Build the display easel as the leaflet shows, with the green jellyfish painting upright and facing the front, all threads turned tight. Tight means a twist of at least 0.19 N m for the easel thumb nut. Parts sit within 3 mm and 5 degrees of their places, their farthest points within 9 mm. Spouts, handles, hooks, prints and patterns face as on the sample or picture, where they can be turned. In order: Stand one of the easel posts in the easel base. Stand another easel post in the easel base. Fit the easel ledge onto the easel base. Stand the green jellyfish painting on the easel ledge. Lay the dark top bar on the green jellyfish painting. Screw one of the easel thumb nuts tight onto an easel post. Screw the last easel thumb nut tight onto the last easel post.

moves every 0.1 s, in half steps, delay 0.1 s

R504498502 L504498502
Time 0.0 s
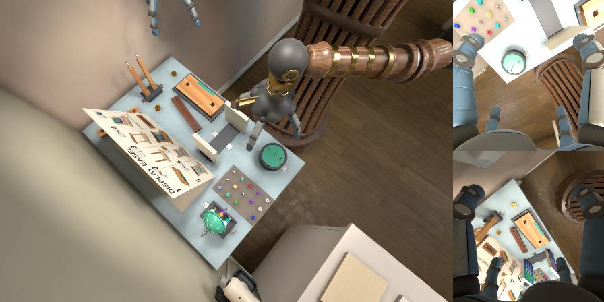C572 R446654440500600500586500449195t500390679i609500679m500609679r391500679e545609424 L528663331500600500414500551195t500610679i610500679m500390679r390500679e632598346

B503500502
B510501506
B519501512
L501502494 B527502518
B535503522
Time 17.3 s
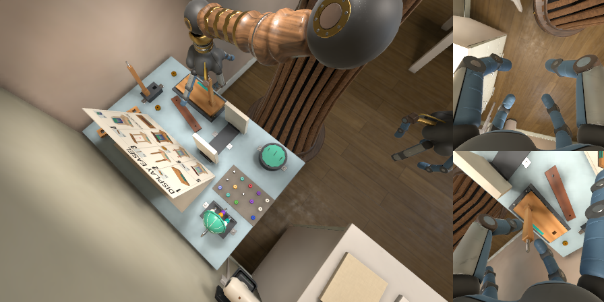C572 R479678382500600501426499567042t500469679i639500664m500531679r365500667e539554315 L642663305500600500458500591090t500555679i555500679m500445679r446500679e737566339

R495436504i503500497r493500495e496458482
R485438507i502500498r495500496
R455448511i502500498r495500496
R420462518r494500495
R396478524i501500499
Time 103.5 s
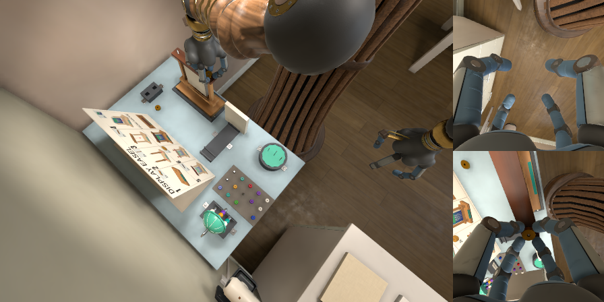C572 R480669382501600500599499489029t500476678i525500679m500524679r476499679e521544305 L642690305500600500458500591090t500555679i555500679m500445679r446500679e737593339

R498502503499392502500r498501500
R498502503498392499500i501500500
R499500504498392499500t500499500r499500500e590596536
R498500503497392500500
R499500502497392500500
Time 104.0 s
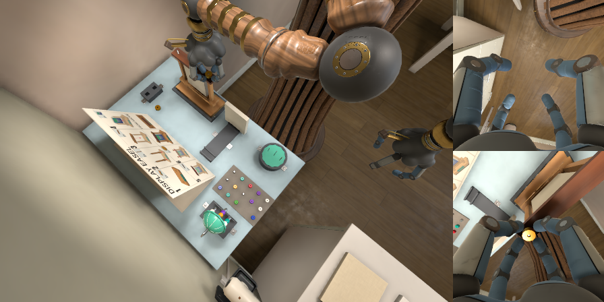C572 R480669382501600501560499580033t500474678i527500679m500526679r474500678e548569310 L642690305500600500458500591090t500555679i555500679m500445679r446500679e737593339

R500502503498392499500
R499502504500392500500e570592571
R499502504497392500500
R498500503497392500500
R498500503498392499500e546586590
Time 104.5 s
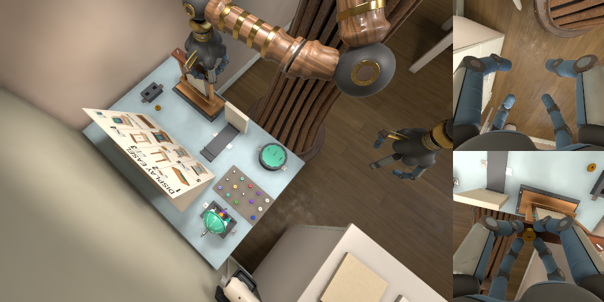C572 R480669382500600500461500592033t500473678i527500679m500526679r473500679e568595328 L642690305500600500458500591090t500555679i555500679m500445679r446500679e737593339

R498500503498392499500
R498500503498392499500
R498502503498392499500e522572605
R498502503498392499500
R499500504498392499500
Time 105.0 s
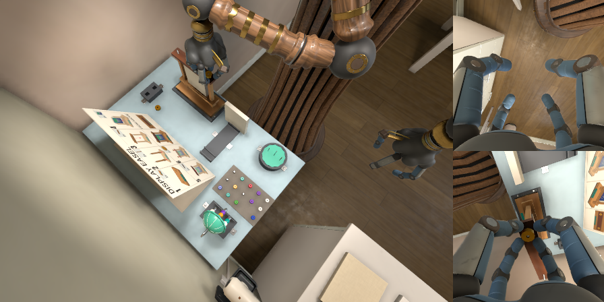C572 R480669382500600501401500513033t500473678i527500679m500526679r473500679e578617355 L642690305500600500458500591090t500555679i555500679m500445679r446500679e737593339

R499500504498392499500e500554602
R498500503498392499500
R498500503500392497500
R499500502500392497500e486534584
R499500502498396499500e491522560
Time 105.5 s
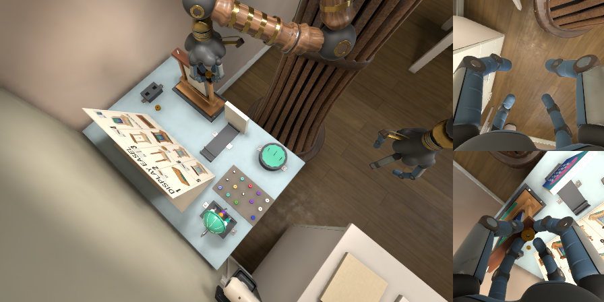C572 R480669382500600500438500421033t500473678i527500679m500526679r473500679e578630381 L642690305500600500458500591090t500555679i555500679m500445679r446500679e737593339

R498500503500402500500e497510525
R500500503500406500500e499502504
R499500502500406500500e500500500
R499500502500424500500e500500497
R499502504500462500500
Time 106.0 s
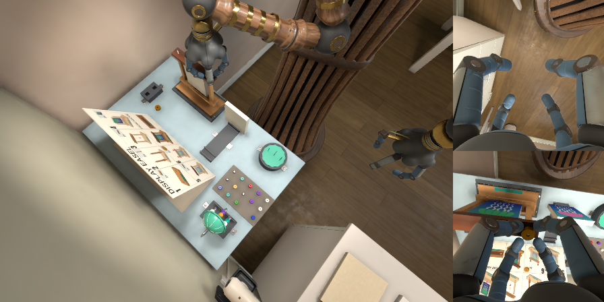C572 R480669382500600500525500403033t500473678i527500679m500526679r473500679e577633390 L642690305500600500458500591090t500555679i555500679m500445679r446500679e737593339

R499500504
hold
hold
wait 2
R498502503
hold
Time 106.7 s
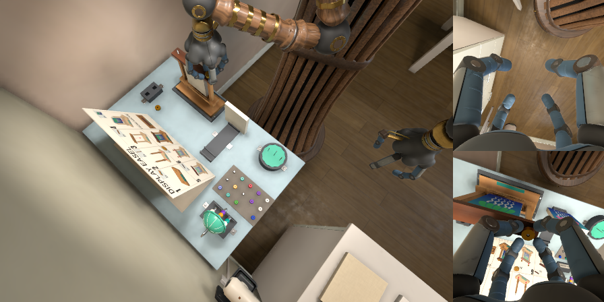C572 R480669382500600500534500406033t500473678i527500679m500526679r473500679e577633390 L642690305500600500458500591090t500555679i555500679m500445679r446500679e737594339

R499502502
hold
hold
R498500503498504499500t500501500i498500500m500498500r501500500e501496488
R498500503498508499500t500503500i496500500m500496500r504500500e502490474
R500500503500516500500i496500500m500496500e506484458
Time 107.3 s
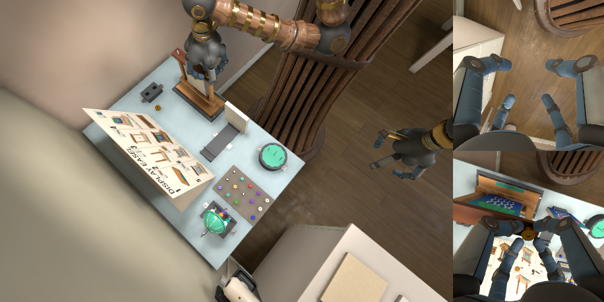C572 R479669382500600500532500405032t500474678i526500679m500526679r474500679e577633389 L642690305500600500458500591090t500555679i555500679m500445679r446500679e737593339

R500500503500526500500t500503501i495500500m500495500r504500500e510478443
R499500502500540500500t500503501i495500500m500495500r505500500e507470429
R498500503500552500500t500504500i495500500m500495500
R498500503502556501500t500500499i500501500m500495500r505500500
R498500503502564501500t500502499i497501498m500497499r502500499
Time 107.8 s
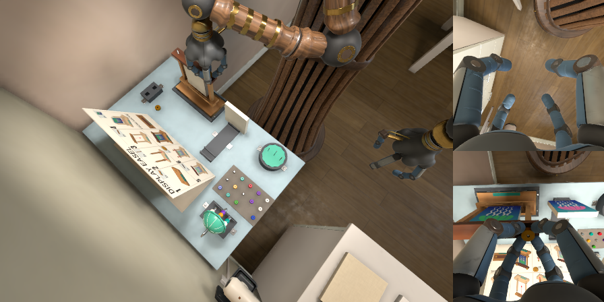C572 R480669382500600499497500400022t500478679i521499680m500520679r479500679e578627373 L642690305500600500458500591090t500555679i555500679m500445679r446500679e737593339

R499500504500584500500t500506498i491501496m500493496r507499496
R500500503500600500500t500510496i486501493m499488493r511499493
R499500502500608500500t500510495i485500492m499487492r513499492
R499500502500608500500
R499500502502608501500i487500493m500487493
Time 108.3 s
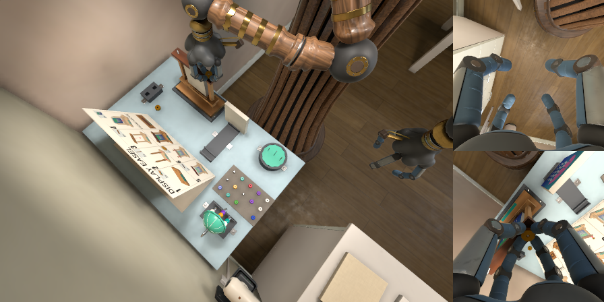C572 R480669382501600499421500439020t500479679i519500679m500519678r480500678e576614350 L642690305500600500458500591090t500555679i555500679m500445679r446500679e737593339

R499498502502606501500t500508496m501487493r513500494
R500498503500596500500
R499498504500588500500e468438442
R499498504503590500500e471444452
R499498504503600500500
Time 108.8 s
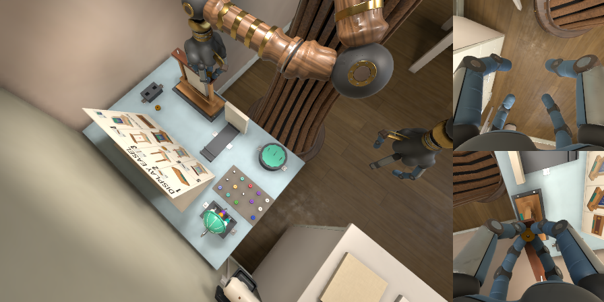C572 R479669382500600500404500527020t500479679i520500679m500519678r480500679e566594327 L642690305500600500458500591090t500555679i555500679m500445679r446500679e737593339

R500498503500608500500
R499498502500608500500
R499498502502608501500
R499498502502608501500
R500498503500610500500
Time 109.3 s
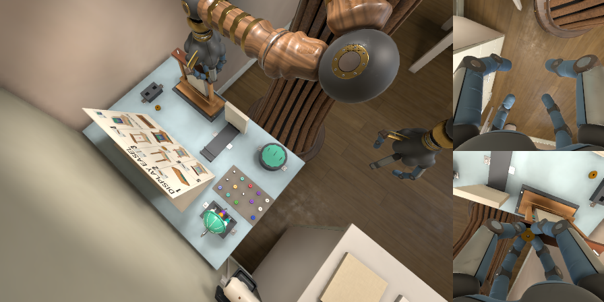C572 R479669382500600500472500596020t500479679i520500679m500519678r480500679e548571311 L642690305500600500458500591090t500555679i555500679m500445679r446500679e737593339

R499498504500610500500
R499498504501608498500
R499498502501608498500
R499498502501608498500
R499498502503608500500
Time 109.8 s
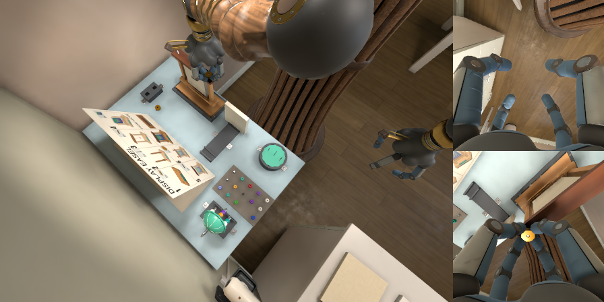C572 R479669382500600499569500572020t500479679i520500679m500519678r480500679e522546305 L642690305500600500458500591090t500555679i555500679m500445679r446500679e737593339

R500498503503606500500
R500498503500600500500e429444520
R499498504500594500500e467474511
R499498502500594500500e496492502
R502498501500594500500e503496500
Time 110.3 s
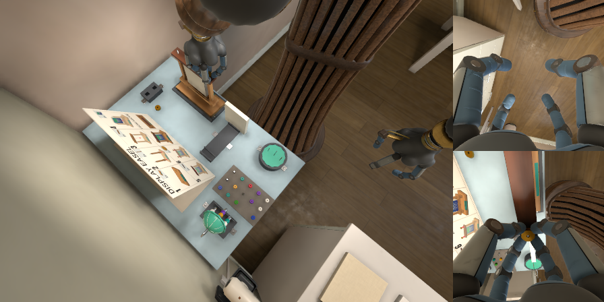C572 R479670382500600500599500484020t500479679i520500679m500519678r480500679e502530309 L642690305500600500458500591090t500555679i555500679m500445679r446500679e737594339

R500498503501594498500e504496498
R499498504501594498500e504496498
R498498503500566500500e499496502
R500498503500528500500
Ri488499494m500488494r512500493
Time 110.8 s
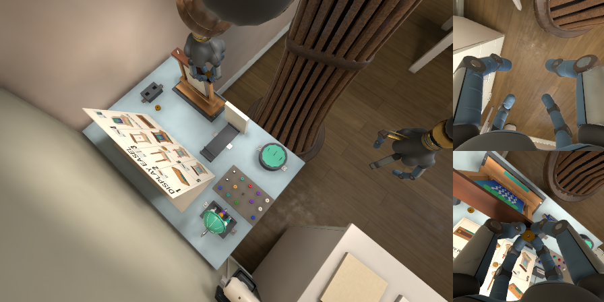C572 R479670382500600500562500421020t500479679i520500679m500519678r480500679e502530309 L642690305500600500458500591090t500555679i555500679m500445679r446500679e737593340

Rt500506497i491499496m500491496r509500495
hold
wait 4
R500496503499496502500t500504498i494500497m500494497r506500497
R500496503497492500500t500501499i499500499m500499499r501500499
R498498503498484499500t500499500i501500500m500501500r499500500
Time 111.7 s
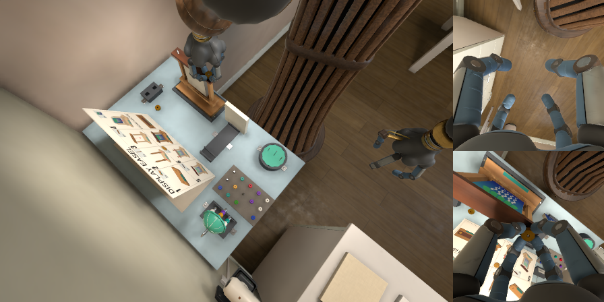C572 R480669382500600500562500422021t500479679i520500679m500519679r480500679e502530309 L642690305500600500458500591090t500555679i555500679m500445679r446500679e737593339

R498498503500470500500t500499500i502500500m500501500r499500500
R500498503500438500500t500498500i502499500m501502500r498500500e570544482
R500498503500408500500t500497500i502499500m501502500r497500500
R500500503499394502500t500497500i503499500m501504500r497500500
R499500502499390502500
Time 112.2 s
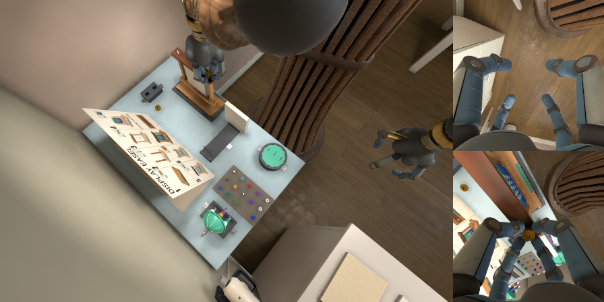C572 R480669382501600500591499458026t500476679i523500679m500522679r477500679e515540305 L642690305500600500458500591090t500555679i555500679m500445679r446500679e737594339

R498502503500390500500i502500500m500503500e609592507
R498502503500392500500r499500500
R499502504497392500500i501501500
R499502504497392500500
R498500503497392500500e586596545
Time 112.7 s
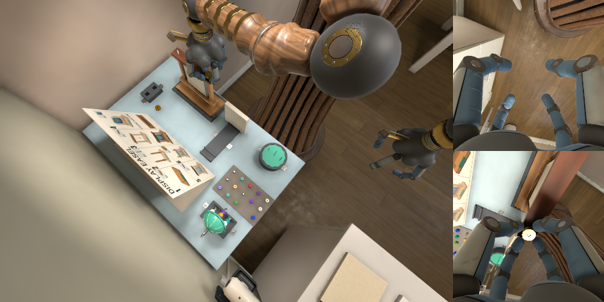C572 R480669382500600500582500558032t500474679i525499679m500525679r475500679e543564308 L642690305500600500458500591090t500555679i555500679m500445679r446500679e737593339

R499500502498392499500
R499500504500392500500
R498502503497392500500e570594571
R498502503498392499500
R498502503498390499500
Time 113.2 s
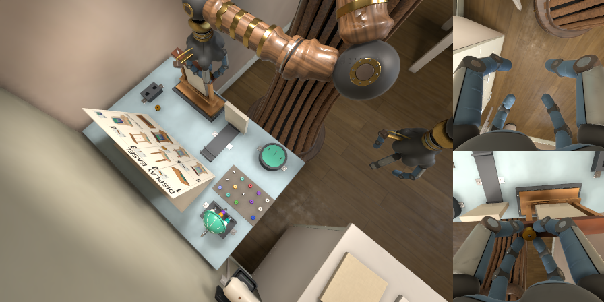C572 R480669382500600500492500600032t500474679i526500679m500526679r475500679e565590324 L642690305500600500458500591090t500555679i555500679m500445679r446500679e737593339

R498500503498390499500e546584590
R499500504498392499500
R499500504498392499500e530576601
R498502503498392499500
R498502503498392499500e514566604
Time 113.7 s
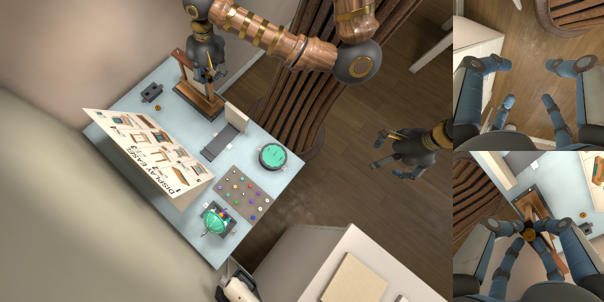C572 R480669382500600501410499543032t500474679i526500679m500526679r475500679e577613350 L642690305500600500458500591090t500555679i555500679m500445679r446500679e737593339

R498502503498392499500
R499500502498392499500e499554600
R499500504498392499500
R499500504498392499500
R499500502498392499500e486532584
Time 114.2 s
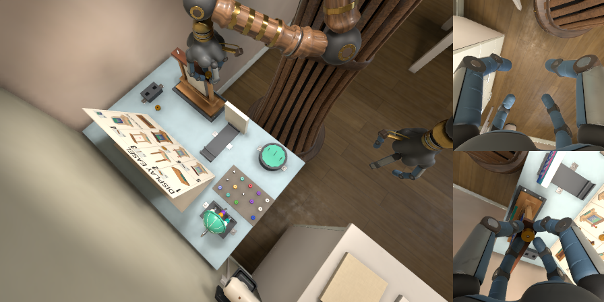C572 R480669382499600500424500435032t500474679i526500679m500526679r475500679e579630382 L642690305500600500458500591090t500555679i555500679m500445679r446500679e737594339

R499500502500398497500e486524567
R498500503500404500500e490510530
R498500503500406500500e498502506
R499500502500406500500e498500499
R499500502500424500500e500500497
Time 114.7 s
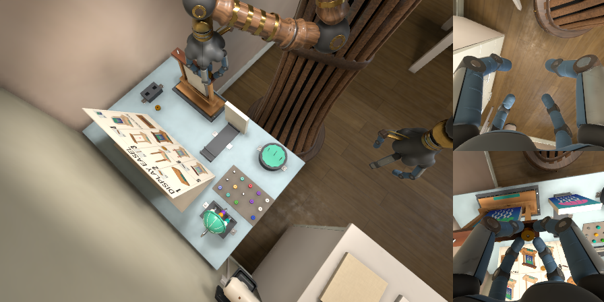C572 R480669382500600500500500400032t500474679i526500679m500526679r475500679e577634391 L642690305500600500458500591090t500555679i555500679m500445679r446500679e737593339

R500500503500462500500
R499500504500490500500
hold
hold
hold
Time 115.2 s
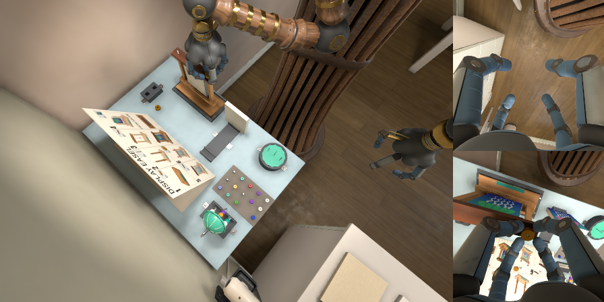C572 R480669382500600500534500406032t500474679i526500679m500526679r475500679e577634391 L642690305500600500458500591090t500555679i555500679m500445679r446500679e737593339

hold
hold
R498502503
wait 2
R499500502500504500500t500503500i497500500m500497500r502500500e501496488
R499500502500508500500t500505500i494500500m500494500r505500500e503492475
R499500502500516500500t500505500e505486459
R499500502500526500500t500501500i494500500m500494500r505500500e508478441
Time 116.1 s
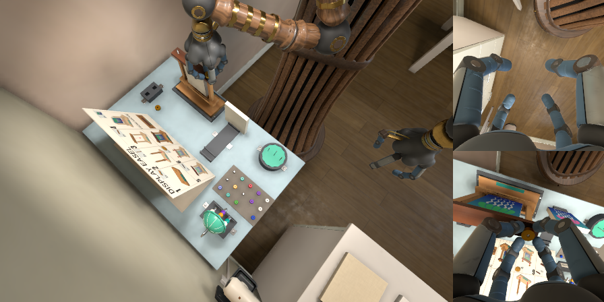C572 R479669382500600500531500405027t500477679i524500679m500523679r476500679e577633388 L642690305500600500458500591090t500555679i555500679m500445679r446500679e737594339

R499500502500540500500t500502499i498500499m500498499r501500499e509470427
R499502502500552500500t500505497i493501496m499494496r506500496
R498502503500558500500t500509496i489502494m499489494r511499494
R498500503500564500500t500510495i487502493m499487493r514499493
R499500504500582500500
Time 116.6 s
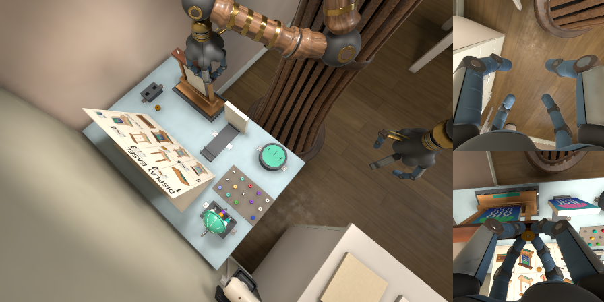C572 R479669382500600500491500400021t500479679i520499679m501519679r479501678e578626371 L642690305500600500458500591090t500555679i555500679m500445679r446500679e737594339

R500498503500600500500m498487493r513498493
R500498503502608501500r512497494
R499498502502610501500e484428399
R499498502500610500500
R499498504500608500500
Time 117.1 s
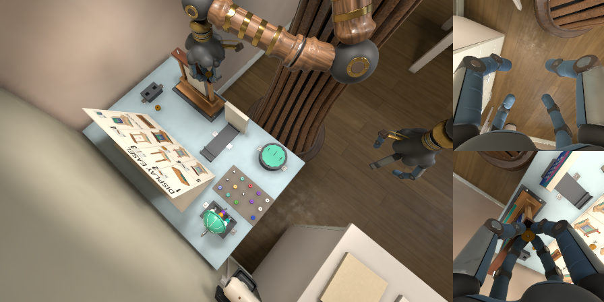C572 R479670382500600500415500447020t500480678i519500679m501519678r480501678e575611346 L642690305500600500458500591090t500555679i555500679m500445679r446500679e737593339

R499498504502608501500
R500498503502606501500e464420427
R500498503500596500500e466436445
R500498503500588500500
R500498503501590498500
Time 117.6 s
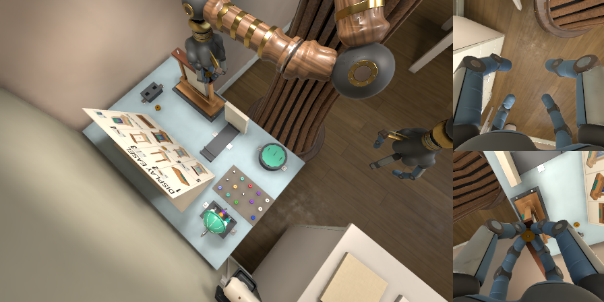C572 R479670382500600499409500543020t500480678i519500679m501519678r480501678e564591324 L642690305500600500458500591090t500555679i555500679m500445679r446500679e737593339

R500498503501600498500
R499498502500606500500
R498498503502608501500i487502493m497487493r513496493
R499498502502610501500
R500498503501610498500
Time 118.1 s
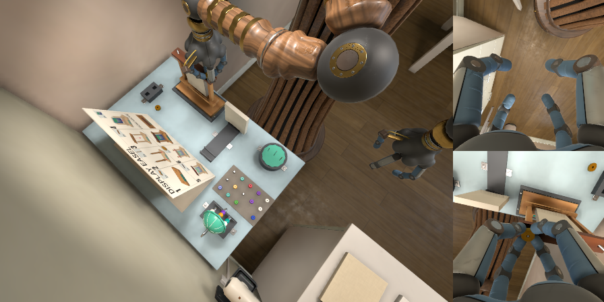C572 R479670382500600499482501598020t500480678i519500679m501519678r480500678e545567309 L642690305500600500458500591090t500555679i555500679m500445679r446500679e737593339

R500498503501608498500
R498498503500608500500
R499498502500608500500
R500498503501608498500
R500498503501606498500
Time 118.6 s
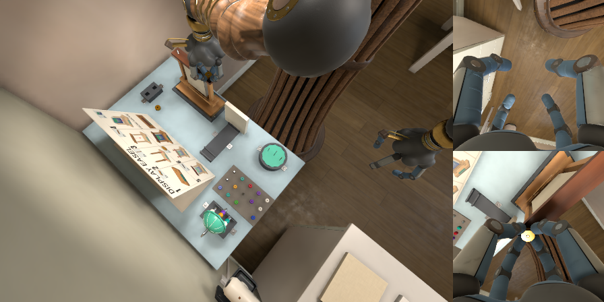C572 R479670382500600499576501565020t500480679i519500678m500519678r480500678e518543305 L642690305500600500458500591090t500555679i555500679m500445679r446500679e737593339

R499498502500600500500e425436517
R499498502500596500500e463464510
R500498503501594498500e490486503
R500498503501594498500e500494500
R500498503500594500500e503498500
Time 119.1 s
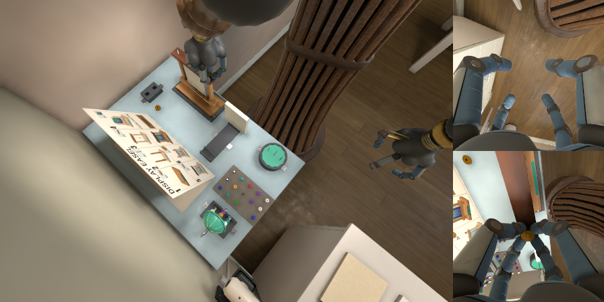C572 R479670382500600500597500475020t500479679i519500678m500519678r480500678e502530309 L642690305500600500458500591090t500555679i555500679m500445679r446500679e737593339

R500498503500594500500e502498501
R499498504500568500500e499496502
hold
R498498503498506499500
hold
